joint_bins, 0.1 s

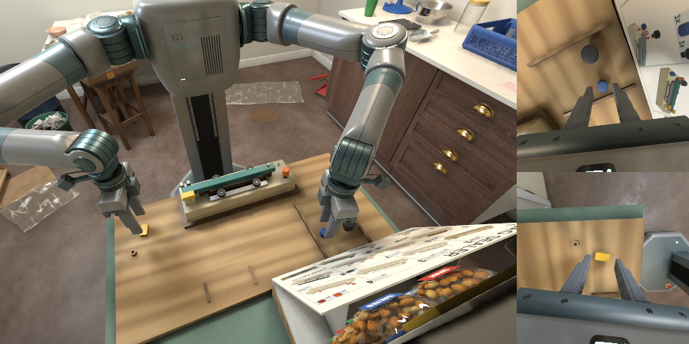R joints 79 57 -84 122 -97 90 -16, 505 -297 76, -1 0 -100, -98 18 0, 49. L joints 96 27 -111 80 99 -73 -57, 702 181 64, 0 0 -100, 96 -29 0, 40. Torso joints 674. Base. Camera 982 -131 688, -63 25 -73, 36 93 0

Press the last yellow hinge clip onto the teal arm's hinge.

127 129 128 128 127 126 128 98 128 128 128 128 128 128 128 79 128 128 128 128
